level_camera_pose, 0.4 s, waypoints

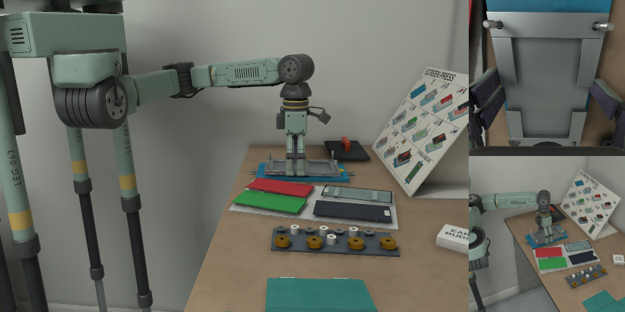R 145 316 934, 0 100 0, 13 0 99, 105. Base. Camera 339, -1 29 96, 100 4 0
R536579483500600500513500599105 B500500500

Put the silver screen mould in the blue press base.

R536580483500600500513500599096
